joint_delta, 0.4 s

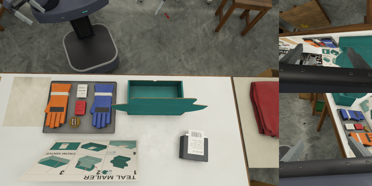R joints 21 -25 -6 151 53 40 40, 290 -172 1025, 60 55 -59, 80 -49 35, 110. L joints 40 14 -3 99 37 69 68, 420 364 1018, 39 -64 -66, 79 60 -11, 110. Torso joints 507. Base. Camera 1052 43 1741, -28 14 -95, 37 93 3

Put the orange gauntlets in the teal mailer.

R499502501500501498500500 L500501500499500500501500 B516512487
